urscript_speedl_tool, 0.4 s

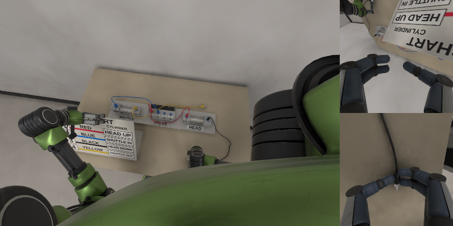R 132 965 109, -4 99 -16, -26 -17 -95, 7, tips 0 -12 128, 12 12 130, -12 12 130. L -297 642 259, 66 69 30, -74 53 41, 25, tips 0 22 130, 12 -21 130, -12 -21 130. Base. Head -19 67. Camera 1822, 0 92 40, 100 0 0

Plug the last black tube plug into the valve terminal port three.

speedl(in_tool([0.003, -0.046, -0.121, 0.26, 0.26, -0.24]), a=5) # right
rq_move(255) # right
set_thumb([0.000, -0.007, 0.002]) # right
set_index([0.000, 0.003, 0.001]) # right
set_middle([0.000, 0.003, 0.001]) # right
speedl(in_tool([0.000, 0.000, 0.000, 0.00, 0.00, 0.00]), a=5) # left
rq_move(204) # left
set_thumb([0.000, 0.000, 0.000]) # left
set_index([0.000, 0.000, 0.000]) # left
set_middle([0.000, 0.000, 0.000]) # left
set_base([0.000, 0.000, 0.000])
set_head([0.00, 0.00])
